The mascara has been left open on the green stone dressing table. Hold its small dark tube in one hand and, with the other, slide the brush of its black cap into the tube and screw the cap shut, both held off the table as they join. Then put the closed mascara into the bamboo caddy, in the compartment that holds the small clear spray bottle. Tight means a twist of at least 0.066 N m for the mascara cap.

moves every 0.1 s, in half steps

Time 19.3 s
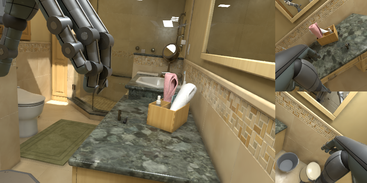C513 R471510312500600500599500486114t518487647i525624648m505625649r485625645l467623622e370496307 L431532579500600500401500514114t518513647i525376648m505376649r485375645l467377622e347435628

R498498500 L496496500
hold
R498498500 Li501500500r500513501l500503501
Li502500500m501500500r500549492l502526508
Li503500500m502500500r502569465l507563495
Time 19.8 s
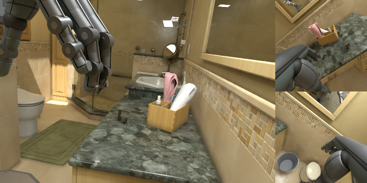C513 R471510312500600500599500486114t518487647i525624648m505625649r485625645l467623622e370496307 L431532579500600500401500514114t518513647i527376649m505376649r485411641l468395629e347435628

Lm502500500r503557438l509571461
Lm502500500r503526446l506544446
Ll501511459
Lr500500492l500499485
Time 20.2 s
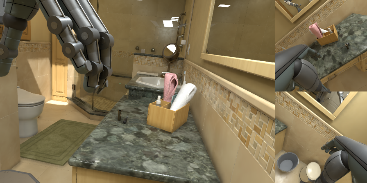C513 R471510312500600500599500486114t518487647i525624648m505625649r485625645l467623622e370496307 L431532579500600500401500514114t518513647i528376648m508376649r488453580l474454576e347435628

Ll500498495
Ll501499497
Ri501500500r500488501l500497501 Ll501500498
Ri502500500m502500500r500451492l502474508 Ll501500498
Ri503500500r502431465l507437495
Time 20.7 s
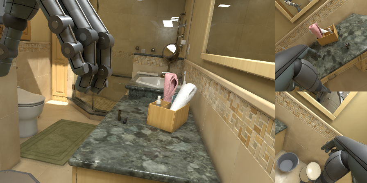C513 R471510312500600500599500486114t518487647i526624649m505625649r485604645l467614626e370496307 L431532579500600500401500514114t518513647i528376648m508376649r488453579l475454572e347435628

Rm502500500r503443437l509429461 Ll500500499
Rr503474446l506456446
Rl501489459
Rl500501485
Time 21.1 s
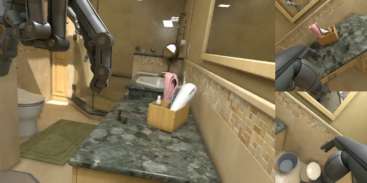C513 R471510312500600500599500486114t518487647i528624648m507625649r488547581l474545578e370496307 L431532579500600500401500514114t518513647i528376648m508376649r488453579l475454571e347435628

Ri500499500r500500498l501501494 Li500501500
R500506504502500500500t500503501i500494501m500496500l501501496 L502498504500500498500t500496501i500506501m500504500
R505516512506498500500t500507501i500491501m500493500 L509500513502498496500t500493501i500509501m500507500
R516536531516498501500t500510501i500489500m500490500 L526506526507496490500t500490501i500511500m500510500
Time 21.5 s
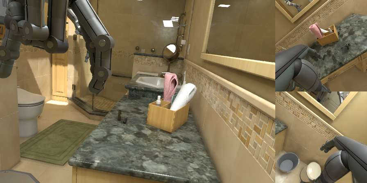C513 R471511312500600501599501487111t518490648i528618650m507621649r488547579l475547571e371497308 L432533580500600500401500514110t518509648i528382649m508379649r488453579l475454571e346436628

R529560552524496504500t500511500i500490500m500490500 L545514541509496485500t500490500i500510500m500510500
R537582573532496504500t500510500i500490500m500489500 L561526550511494481500t500490500i500510500m500511500
R542596591538494505500t500510500i500490500m500489500 L571538553513492481500t500490500i500510500m500511500
R543600603542494505500t500510500i500489500m500489500 L575550543513492483500t500490500i500510500m500511500
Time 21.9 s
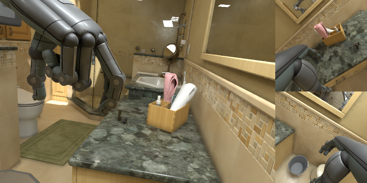C513 R476521321497599514599504489087t518503648i528605649m507609649r488547579l475547571e375503315 L440535586508600505401507511087t518497648i528395649m508392649r488453579l475454571e341453628

R541600611542494505500t500511500i500490500m500490500 L576560527513492487500t500489500i500510500m500510500
R536598617542496505500t500510500i500490500m500490500 L574570505t500490500i500511500m500510500
R532596620542496505500t500510500i500490500m501489500 L573578483506496496500t500490500i500511500m500511500
R528590624542496505500t500510500i500489500m501489500 L571584459504500502500t500490500i500505500m500506500
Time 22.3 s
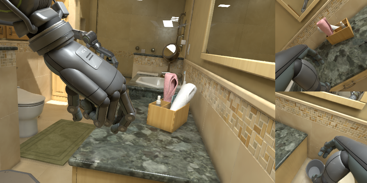C513 R482537340493593536599510494060t518516648i528592649m507595649r488547579l475547571e380512328 L452545591513598511401513508060t518484648i528408649m508405649r488453579l475454571e342484620

R526586626540496507500t500509500i500494500m500489500 L573586433502506504500t500492500i500503500m500505500
R521582630538498507500t500510500i500495500m500495500 L570584408499510508500t500497500m500504500
R517576631538498507500t500503500i500497500m500495500 L568582388495514510500t500501500i500502500m500501500
R513572631536498508500t500504500 L565574374493518510500t500496499i500504499m500503499r500499498l500500498
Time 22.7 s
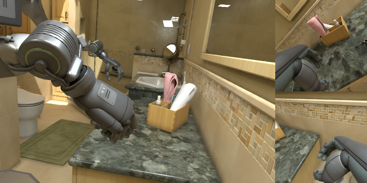C513 R487552365488581558599515499037t518528648i528582649m508583649r488547579l475547571e384519341 L466561579510599511401509512046t518477648i528413649m508412649r488453579l475454571e353512602

R509566631536498508500t500502499i500498499 L559566366493522510500t500499500i500500499m500501500r500500499l501500500
R505560633534500508500t500508498i500496499m500497499r500501497l500500498 L556556359493524510500i500499500
R501558636534500508500t500501500i500499500m500499500r500501500l500500499 L550550355493526510500r500500501l500500501
R499554640533500510500i500501501m500501500l500500501 L544542355493526508500
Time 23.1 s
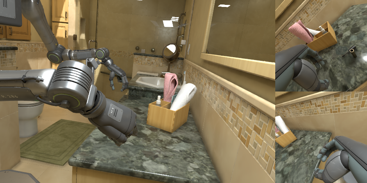C513 R488561385484569570598520503029t518532647i528579649m508580649r488548577l475547570e387524355 L474571560506600507403504522044t518475648i528414649m508413649r488452578l475454571e366528581

R494552644533500510500l500500501 L538538356491526507500
R492548648531500510500i500501500m500501500 L531532364492524505500
R486546651531500512500 L526530377494522506500
R482542653531500512500 L519528397496520504500
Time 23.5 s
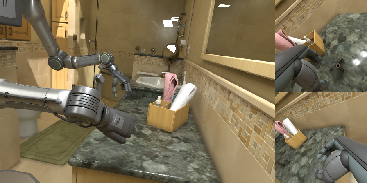C513 R487570412479552583596525508033t518530648i528581649m508581649r488548579l474547571e388528369 L481579534502600502407501537045t518476648i528413649m508413649r488452579l474454571e375536563

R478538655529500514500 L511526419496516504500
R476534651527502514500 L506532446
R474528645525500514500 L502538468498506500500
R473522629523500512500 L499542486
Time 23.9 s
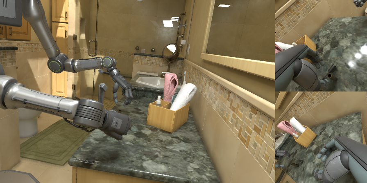C513 R484575434476538590594531512033t518530648i528581649m508581649r488548579l474547571e389530383 L483583524500600500410500544045t518476648i528413649m508413649r488452579l474454571e379538553

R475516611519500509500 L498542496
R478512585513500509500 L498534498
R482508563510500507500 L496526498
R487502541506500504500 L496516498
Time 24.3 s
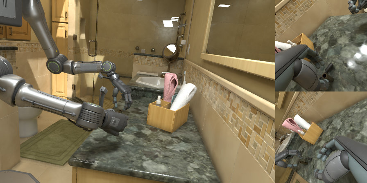C513 R480578453474526593592535516033t518530648i528581649m508581649r488548579l474547571e389530393 L483590523500600500410500545044t518476648i528413649m508413649r488452579l474454571e378539551

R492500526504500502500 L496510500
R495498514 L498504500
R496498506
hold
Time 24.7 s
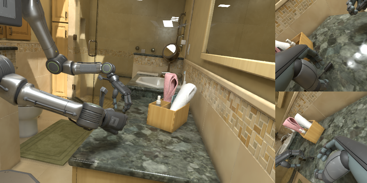C513 R479578457473524593592536517033t518530648i528581649m508581649r488548579l474547571e389530395 L483592523500600500410500544044t518476648i528413649m508413649r488452579l474454571e378539551

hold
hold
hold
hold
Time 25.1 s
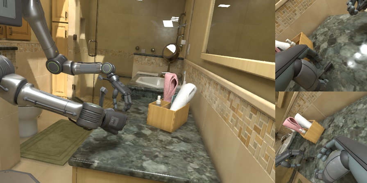C513 R479578457473524593592536517033t518530648i528581649m508581649r488548579l474547571e389530395 L483592523500600500410500544044t518476648i528413649m508413649r488452579l474454571e378539551

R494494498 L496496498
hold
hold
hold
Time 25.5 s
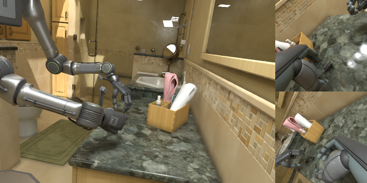C513 R479578457473524593592536517033t518530648i528581649m508581649r488548579l474547571e388530395 L483592523500600500410500544044t518476648i528413649m508413649r488452579l474454571e377539551

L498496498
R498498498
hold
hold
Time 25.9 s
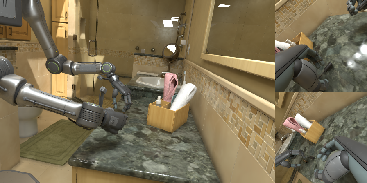C513 R479578457473524593592536517033t518530648i528581649m508581649r488548579l474547571e388530395 L483592523500600500410500544044t518476648i528413649m508413649r488452579l474454571e377539551

R510488497498502500500 L500498504500498500500t500498500m500501500
R526476498494506498500 L501498512500494500500t500495500i500504500m500504500
R554454496488510493500 L502500524500488502500t500494500i500505500m500505500
R579432493483516491500 L504502534500484502500t500495500i500505500m500505500
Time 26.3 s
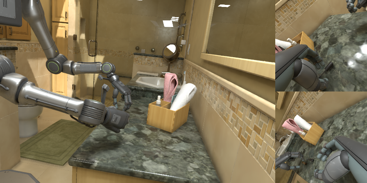C513 R482576456476527593592536514033t518530648i528581649m508581649r488548579l474547571e389529395 L483592524500600500409500542037t518471648i528417649m508417649r488452579l474454571e378539552

R601408491479520487500 L503506538500480502500t500496500i500505500m500504500
R609392489479524483500 L505512538500478502500t500494498i500503499m500503499r500500499l501500499
R609380487481526481500 L504516534502476502500t500499500i500501500m500501500r501500500l501500500
R605374485483528479500 L504518528502476502500t500497500i500501500m500501500r500500499
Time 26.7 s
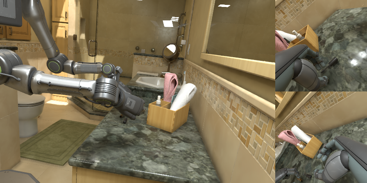C513 R500561455490539592596528499033t518530648i528581649m508581649r488548579l474547571e396525396 L484594531498600500405499531027t518466647i528421649m507421649r488452578l475454571e377538554

R599366485486528477500 L503520522502478502500t500493498i500504499m500504499r500500497l500500498
R591362486490528475500 L501524518502482500500t499500500i500499500m500501500r499500500l500499500
R583358488492528475500 L499526514502488500500t500503501i500499501r500500501l500500501
R575358487494526474500 L499526510m500498501l500500501
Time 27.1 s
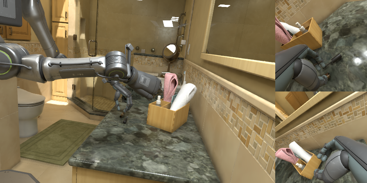C513 R517540452509545589597515482033t518530648i528581649m508581649r488548579l474547571e401519398 L485598534497600500402497520025t518465647i528421649m507422649r488452578l475453571e377539553

R563368488496524476500 L500526506500496500500
R551384489499520478500 L500522502t500501500
R535412492501514484500 L500516500
R522438493501510488500 L498510500
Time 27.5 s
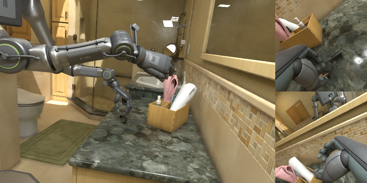C513 R528520451525545586596503471033t518530648i528581649m508581649r488548579l474547571e406515399 L485602535497600500402497519028t518467648i528421650m507421649r488452578l474453571e377539553

R510466495
hold
hold
L498498498
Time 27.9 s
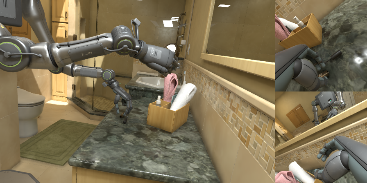C513 R529516450528544585595501469033t518530648i528581649m508581649r488548579l474547571e407514400 L485603536497600500402497519028t518467648i528421650m507421649r488452578l474453571e377539552

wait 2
L498502500
L498506502502502500500
L498514502
L498518502
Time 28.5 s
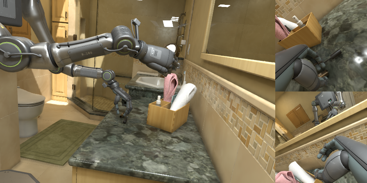C513 R529516450528544585595501468033t518530648i528581649m508581649r488548579l474547571e406514400 L485604536497600501402497519028t518467648i528421650m507421649r488452578l474453571e378539552

L496518500
L496512500t500498500i500503500m500502500
Lt500495500i500506500m500505500
L498500500500502498500t500495500i500507500m500505500
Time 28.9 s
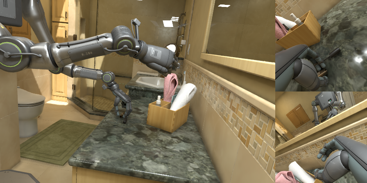C513 R529516450528544585595501468033t518530648i528581649m508581649r488548579l474547571e406514400 L485607536497600501402497520024t518465648i528424650m507424649r488452578l474453571e378539551

Lt500495500i500507500m500505500
L498498500500500500500t500495500i500507500m500505500
Lt499500500m500505500
L498498500500498500500t500498500i500503499m500501500
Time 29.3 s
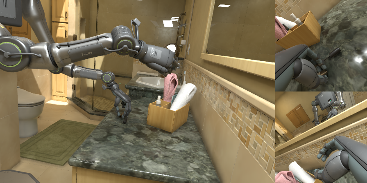C513 R529516450528544585595501469033t518530648i528581649m508581649r488548579l474547571e406514400 L485607536497600501402497520015t518462649i529431650m508429650r488452578l474453571e378539552

Lt501491497i499505498m500502498r500500499l501500499
Lt502484495i499506497m500504497r500500496l501500497
L498498498t502481494i498509497m499507497
L498498498t502483495r500500496l501500497
